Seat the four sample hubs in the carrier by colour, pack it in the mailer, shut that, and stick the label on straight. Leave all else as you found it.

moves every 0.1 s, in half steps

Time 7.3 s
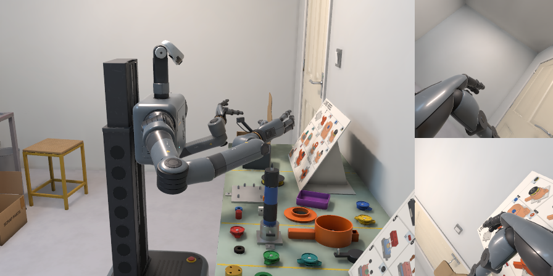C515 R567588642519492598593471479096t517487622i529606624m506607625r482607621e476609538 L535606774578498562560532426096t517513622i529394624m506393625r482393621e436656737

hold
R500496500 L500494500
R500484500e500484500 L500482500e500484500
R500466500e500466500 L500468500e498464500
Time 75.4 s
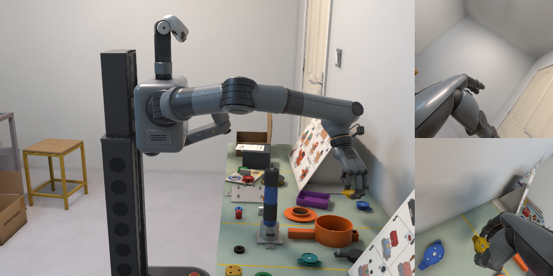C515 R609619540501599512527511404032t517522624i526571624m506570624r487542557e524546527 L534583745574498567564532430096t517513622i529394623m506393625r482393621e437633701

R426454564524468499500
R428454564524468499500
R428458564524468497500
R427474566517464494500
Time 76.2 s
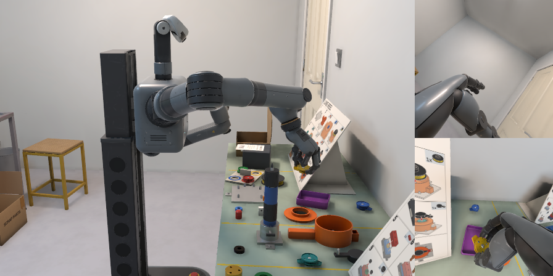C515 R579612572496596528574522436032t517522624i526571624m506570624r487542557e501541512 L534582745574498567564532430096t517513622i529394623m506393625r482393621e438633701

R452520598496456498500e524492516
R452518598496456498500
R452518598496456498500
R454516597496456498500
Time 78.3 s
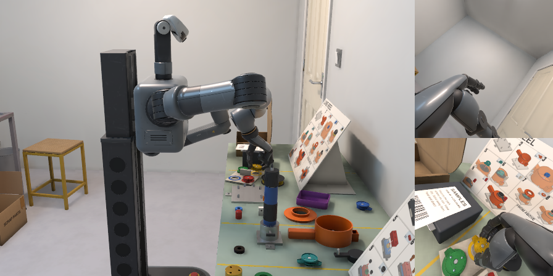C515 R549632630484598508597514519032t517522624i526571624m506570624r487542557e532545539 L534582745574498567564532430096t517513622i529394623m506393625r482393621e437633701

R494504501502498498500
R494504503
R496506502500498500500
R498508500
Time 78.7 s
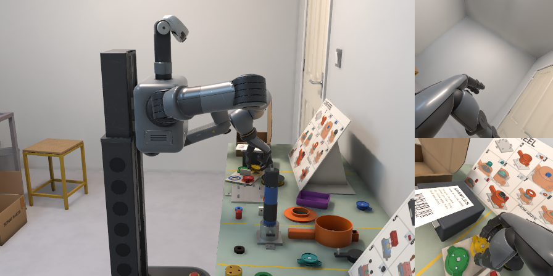C515 R548633630485599508597513521032t517522624i526571624m506570624r487542557e532546539 L534582745574498567564532430096t517513622i529394623m506393625r482393621e437633701

R502508498
R504506498
R506504497
R506504497
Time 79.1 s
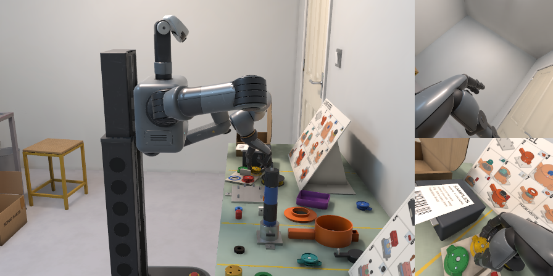C515 R549635630484598508597514521032t517522624i526571624m506570624r487542557e532547539 L534582745574498567564532430096t517513622i529394623m506393625r482393621e437633701

R502506498497500494500
R496506500492500485500
R492504503490500479500
R492502505490500479500
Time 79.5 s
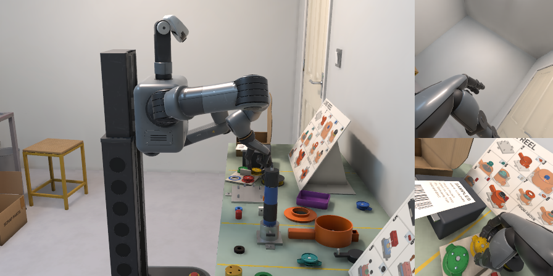C515 R549636630493600504598506521032t517522624i526571624m506570624r487542557e534547543 L534582745574498567564532430096t517513622i529394623m506393625r482393621e437633701

R494502505494500485500
R496504502
hold
R498500500
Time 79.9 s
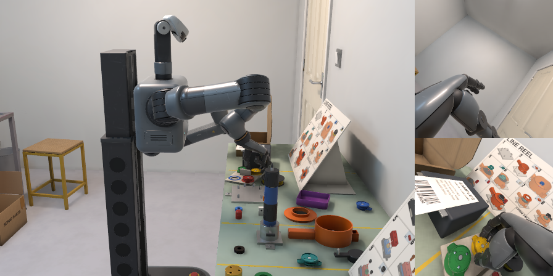C515 R548637630500600501598499521032t517522624i526571624m506570624r487542557e536547546 L534582745574498567564532430096t517513622i529394623m506393625r482393621e437633701

R498498500
hold
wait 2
Rt501508499i500496500m500496499
Rt500501500i500499500m500499500
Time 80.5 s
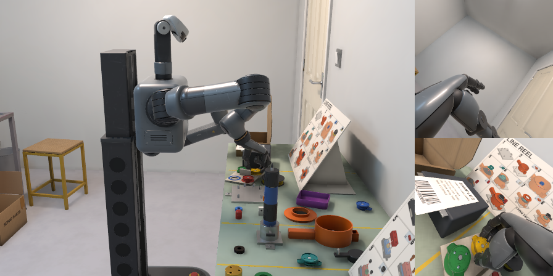C515 R548637630500600501598500521032t517522624i526571624m506570624r487542557e536547546 L534582745574498567564532430096t517513622i529394623m506393625r482393621e437633701

Rt500499500i500501500m500501500
Rt500499500i500502500m500502500
Rt500498500i500502500m500502500
Rt500498500i500503500m500503500
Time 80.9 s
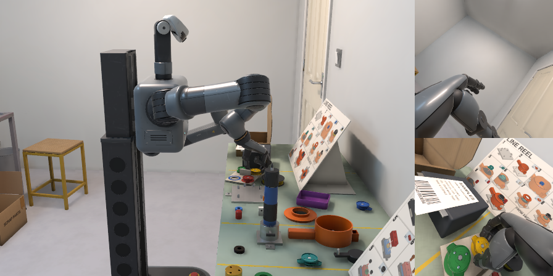C515 R548637630500600501598500521037t516519624i526573625m506573625r487542557e536547546 L534582745574498567564532430096t517513622i529394623m506393625r482393621e437633701

Rt500495500i500505500m500505500r500499504
Rt500496500i500504500m500505500r500499505
Rt500498500r500499505
Rr500499506
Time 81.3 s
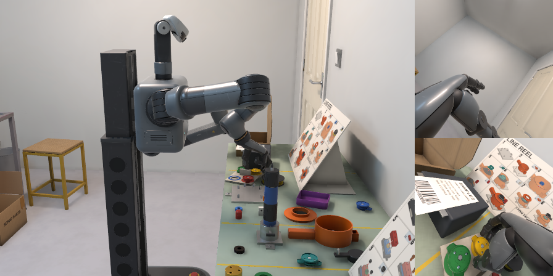C515 R548637630500600501598500521046t516515624i526577625m506578625r487541562e536547546 L534582745574498567564532430096t517513622i529394623m506393625r482393621e437633701

R500486500
R500464500
R504452496500506502500t500495500i500505500m500505500
R507452491502516504500r500500501
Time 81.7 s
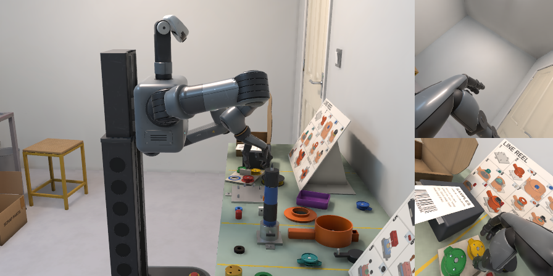C515 R548631630500600501598500519048t516515624i526579625m506579625r487540566e534543544 L534582745574498567564532430096t517513622i529394623m506393625r482393621e437633701

R510458485505532510500
R514468480508546515500e491488493
R516476478510556517500i500501500
R518478478510558517500
